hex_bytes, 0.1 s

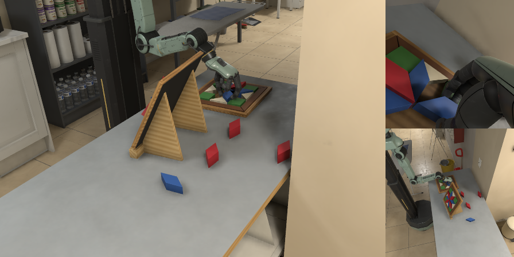R 108 707 1544, 1 100 0, 86 -1 -51, 36, tips 19 27 149, 31 82 150, 8 83 150, -14 51 67. Base. Camera 755, -3 49 87, 100 5 0

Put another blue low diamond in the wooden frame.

800800800800800800ACD8007E680080081380080080D800800800800800800800
